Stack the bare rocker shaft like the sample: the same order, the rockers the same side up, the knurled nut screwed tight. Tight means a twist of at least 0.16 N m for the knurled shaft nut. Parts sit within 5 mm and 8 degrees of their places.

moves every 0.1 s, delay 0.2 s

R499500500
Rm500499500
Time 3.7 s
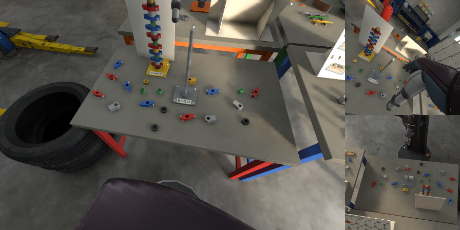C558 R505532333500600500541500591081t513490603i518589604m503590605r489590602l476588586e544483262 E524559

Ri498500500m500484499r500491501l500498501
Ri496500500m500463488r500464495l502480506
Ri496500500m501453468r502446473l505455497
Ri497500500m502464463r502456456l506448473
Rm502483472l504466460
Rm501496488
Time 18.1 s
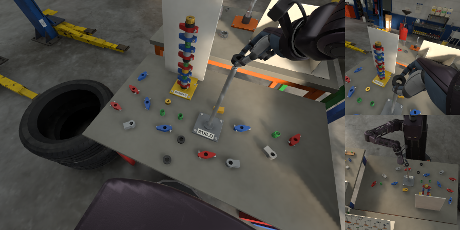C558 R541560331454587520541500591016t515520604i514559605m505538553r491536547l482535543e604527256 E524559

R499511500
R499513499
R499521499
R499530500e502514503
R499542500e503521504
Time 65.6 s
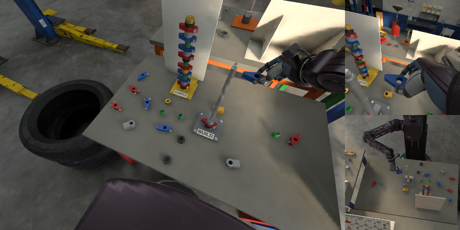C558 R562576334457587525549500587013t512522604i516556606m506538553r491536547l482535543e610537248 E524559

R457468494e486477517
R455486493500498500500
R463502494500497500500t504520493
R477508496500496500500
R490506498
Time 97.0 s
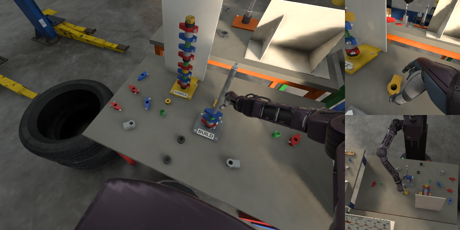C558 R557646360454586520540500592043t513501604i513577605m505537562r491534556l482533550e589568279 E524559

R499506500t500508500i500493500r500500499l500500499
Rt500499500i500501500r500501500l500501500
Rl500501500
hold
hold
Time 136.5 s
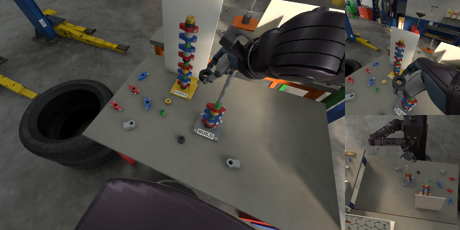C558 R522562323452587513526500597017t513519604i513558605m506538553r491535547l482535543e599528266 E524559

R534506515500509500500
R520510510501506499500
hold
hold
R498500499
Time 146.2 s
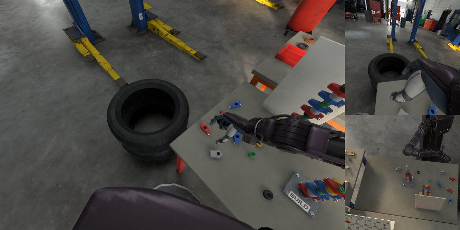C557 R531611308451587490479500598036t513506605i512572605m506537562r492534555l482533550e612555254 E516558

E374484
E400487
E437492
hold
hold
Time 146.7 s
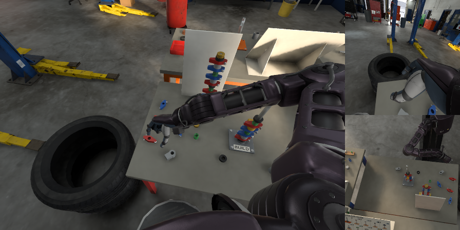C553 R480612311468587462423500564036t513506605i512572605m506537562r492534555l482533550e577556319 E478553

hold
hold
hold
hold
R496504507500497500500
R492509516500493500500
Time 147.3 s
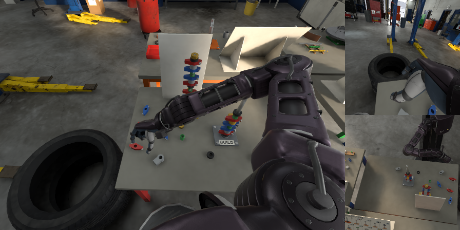C552 R472612308472587459417500555036t513506605i512572605m506537562r492534555l482533550e567557327 E472552

R487517529500492500500
R483524538500493500500
R480530543e466498513
R479533541e471517509
R481538536501499500500e478536504
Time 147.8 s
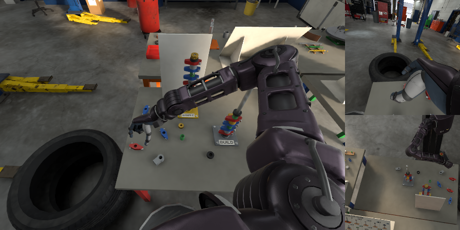C552 R467619320477586455411500546036t513506605i512572605m506537562r492534555l482533550e560553330 E472552

R482541533501498500500
R482544530501494500500
R482546527500491500500
R485546520500486500500
R489545513500484500500
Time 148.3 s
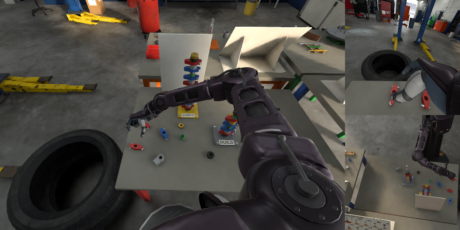C552 R457639337480587455409500541036t513506605i512572605m506537562r492534555l482533550e546569332 E472552

R493539506501485500500
R496531502501489500500
R499517500501494500500
R500507499
hold
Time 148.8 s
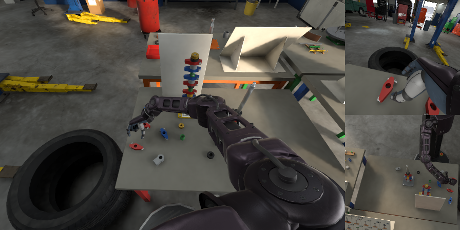C552 R454657343490586451402500520036t513506605i512572605m506537562r492534555l482533550e529589326 E472552

hold
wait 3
R501499499
hold
hold
hold
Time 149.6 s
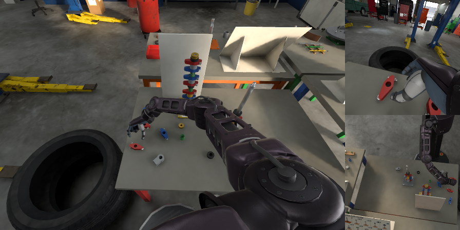C552 R454658343490587451402500519036t513506605i512572605m506537562r492534555l482533550e527591325 E472552

R513505494
R527511488
R537515485e536503497
R536516485e531503496
R523517490
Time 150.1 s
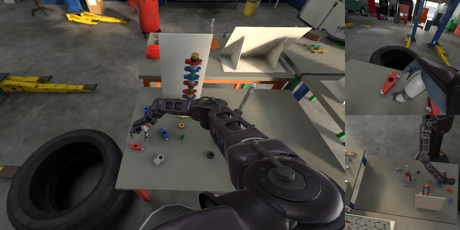C552 R459660341490587451402500520036t513506605i512572605m506537562r492534555l482533550e533591325 E472552

R509517493
R500511489
R499505481
R498500476
R494499475
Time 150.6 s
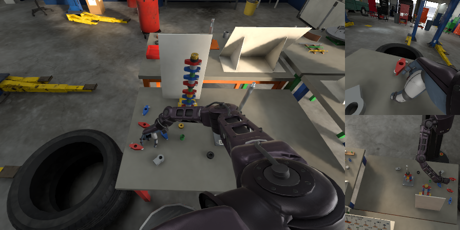C552 R468668336490587451402500519036t513506605i512572605m506537562r492534555l482533550e540594322 E472552

R489499477
R485500479
R482500482
R479499485
R477499490e482500503
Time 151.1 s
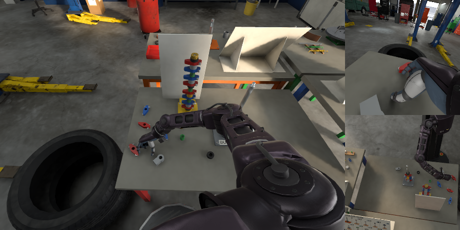C552 R465668325490587451402500520036t513506605i512572605m506537562r492534555l482533550e542594322 E472552

R477498493e481499503
R486493497e490495505
R494486501e499491506
R493483518e494491506
R486483534
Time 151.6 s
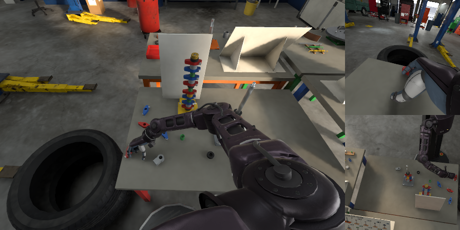C552 R455667321490587451402500519036t513506605i512572605m506537562r492534555l482533550e536594323 E472552

R480485543
R480487541
R487491526
R495496510500500500500
hold
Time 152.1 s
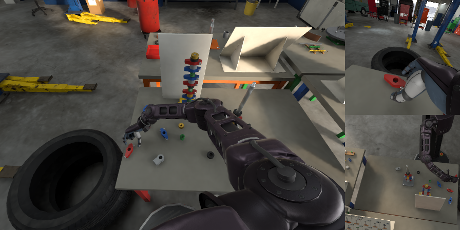C552 R449660336490586451402500519036t513506605i512572605m506537562r492534555l482533550e526591324 E472552

hold
hold
hold
R496506489t500504500i500495500
R494512481
R493518477t500504500i500495500
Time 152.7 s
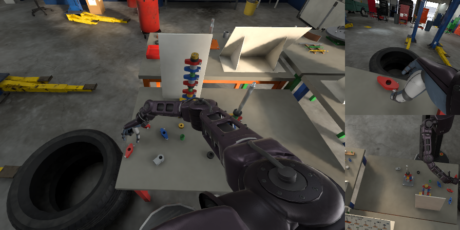C552 R448659338490586451402500519036t513506605i512572605m506537562r492534555l482533550e523591324 E472552

R494520483t500504500i500495500
R497518490501499500500t500504500
R498512496t500504500
R500506498t500501500
Rt500506499i501493499r500500499l500500499
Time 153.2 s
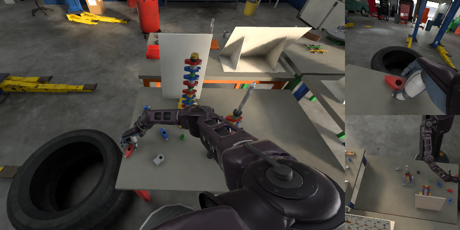C552 R445667331491586451402500519027t513512605i512565605m506537562r492534555l482533550e521596321 E472552

R500500499t500500499i501499500r500500501l500501500
Rt500501500i500501500r500500501l500500501
Rl500500501
Rt500504500i500496500
Rt500505500i500496500r500500499
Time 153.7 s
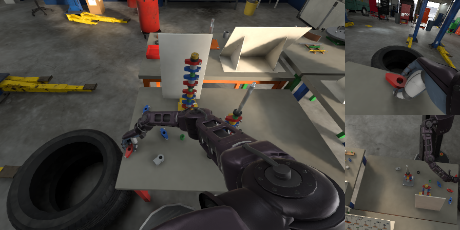C552 R445668331491587451402500518022t513515604i513562605m506537562r492534556l482533550e520597320 E472552

Rt500505500i500495500
Rt500504500i500496500
Rt500504500i500496500
Rt500499500i500498500
Rt500507498i501493498l500500499
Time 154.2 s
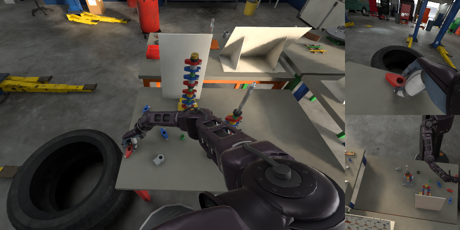C552 R445668331491587451402500518015t513520604i513558605m506537562r492534555l482533550e520597320 E472552

Rt501515496i502486495m500500497r500500498l500500498
Rt502521494i503480493l501500498
Rr500500497l501500498
R500497499t502520494m500500497l501500498
R500494500r500500498
R500488500m500500497r500500498l500500498e505490508
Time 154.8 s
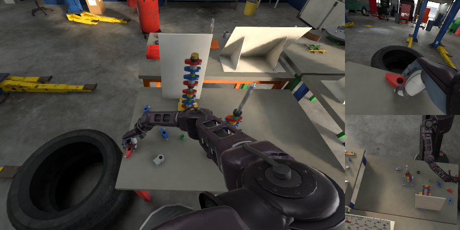C552 R445669331491587451402500518013t513521604i513556605m506537559r492534553l483533548e520597320 E472552

R499481500
R501475500499503500500m500500498r500500498l500500498
R504471501499506500500
R512465505500509500500m500500498r500500498l500501498
R521458510500509500500
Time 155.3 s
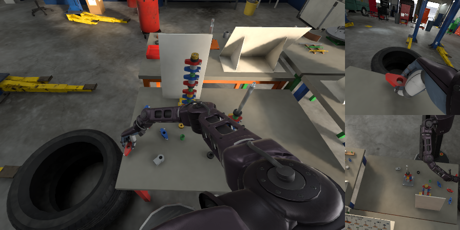C552 R445662331490587451402500519013t513521604i513556605m506537555r492533550l482533546e524592323 E472552

R529453515500509500500e540462516
R533453518499507500500
R534454520499506500500m500501499r500501499l500501499
R535455521500504500500
R535456523500503500500
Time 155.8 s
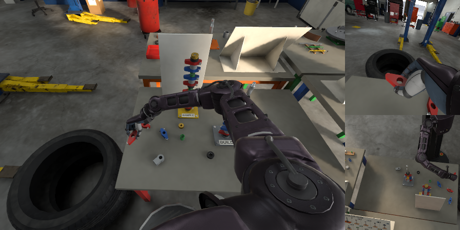C552 R455642337483587453406500533013t513521604i513556605m506537554r492533549l482534544e542577331 E472552

R534457524500503500500
R532457525499503500500r499501499e527477495
R531456526500503500500e522477496
R530456527500503500500
R528455528500503500500
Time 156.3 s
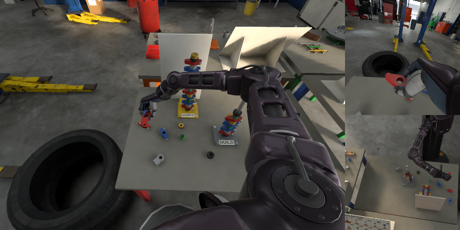C552 R472621349480587454408500540013t513521604i513556605m506538553r492534547l482535543e558565330 E472552

R527455528500504499500
R526454528500504499500
R527454528500505500500
R528455527500506500500
R530455526500507500500e505482497
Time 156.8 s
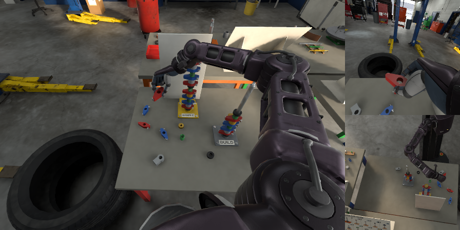C552 R486600363477587456411500546013t513521604i513556605m506538553r491535547l482535543e565556327 E472552

R533456524500508500500e507481495
R537458520500510500500
R543462516500513499500
R548466509500515500500
R553474502500517500500
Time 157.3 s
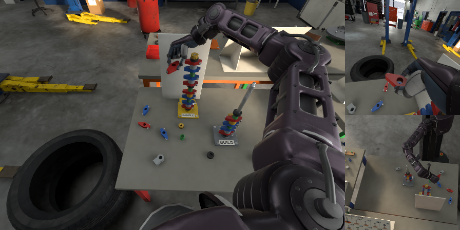C552 R502578376471587459417500556013t513521604i513556605m506538553r491535547l482535543e569548326 E472552

R556482494500518500500
R557489487500519499500
R557495482500519500500
R557499479500520500500
R556503478500520500500
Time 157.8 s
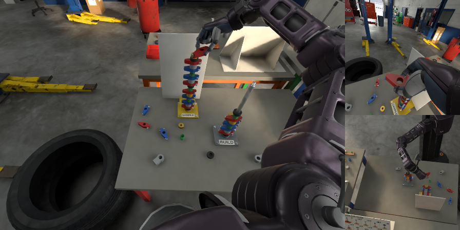C552 R527567377461587469437500578013t513521604i513556605m506538553r491535547l482535543e585546314 E472552

R555506476499520500500
R553509475499520500500
R551510475500520499500
R547511475500520499500e517515453
R542512477500520500500e513515456
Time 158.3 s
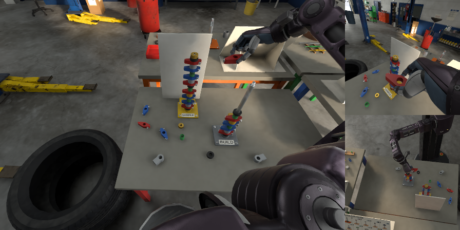C552 R555569367452586483467500594013t513521604i513556605m506538553r491535547l482535543e601552291 E472552

R531512482500518500500e508513466
R519510488499514500500e505506475
R508506494499509500500t503520494r500501500
R502502498
R499500500500502499500
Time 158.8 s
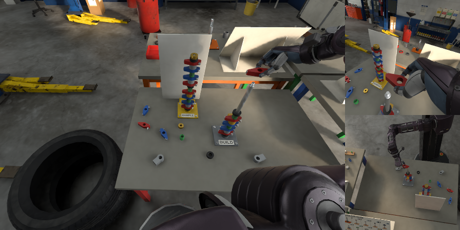C552 R573575358450586499498500600013t513521604i513556605m506538553r491535547l482535543e607559273 E472552

hold
hold
R493500494500499500500
R487502488
R484502485500499500500
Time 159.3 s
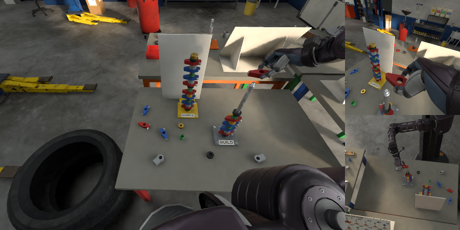C552 R574576358450587501502500600013t513521604i513556605m506538553r491536547l482535543e607559271 E472552

R485502486500499500500
R490503491
R495504496
R499506499
R499509500
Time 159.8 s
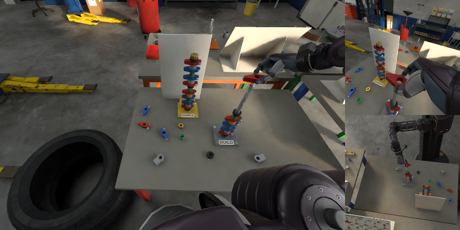C552 R568577352450587501501500600013t514521604i513556605m506538553r491536547l482535543e608559266 E472552

R499511500
R498513500
R498520500e500506496
R499529500e500507495
R499541500e499509497
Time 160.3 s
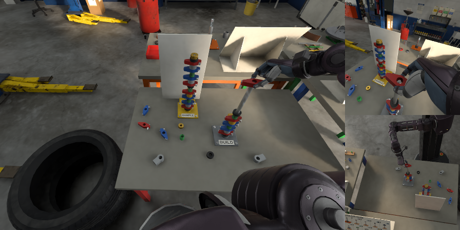C552 R568582352450587500501500600013t514521604i513556605m506538553r491536547l482535543e608560265 E472552

R499549500
R499554500
R499553499
R499545499
R499534500e499506503
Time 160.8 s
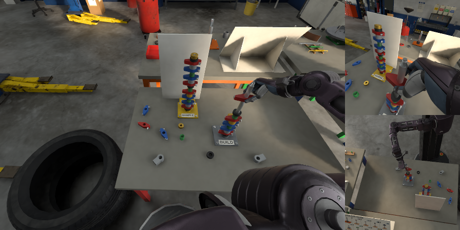C552 R568602352450586500501500600013t514521604i513556605m506538553r491536547l482535543e608563264 E472552

R499520500e499506502
R498510500
hold
hold
hold
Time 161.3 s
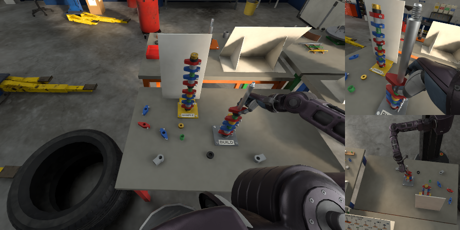C552 R568617352450586500501500600013t514521604i513556605m506538553r491536547l482535543e607565265 E472552

hold
hold
R498500500
hold
hold
R498499500
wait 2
Rt500510498i501490498
R498498500t501500500i500499500
R498497500t500498500i500502500
R499495500t501496500i501504500
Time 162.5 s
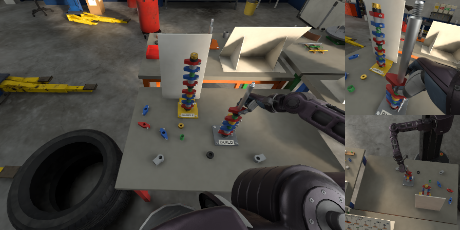C552 R568617352450587500501500600013t513521604i513556605m506538553r491536547l482535543e607565265 E472552

R501490500t500490500i500511500m500499502r500500501l500500501
R506483500t500477500i500523500m500500505r500497503l501498502
R514477500i500522500m500500505r500498505l500498505
R521475501i500514500m500500505r500499503l500499503
R521482509500503500500m499499504r500500502l500500502
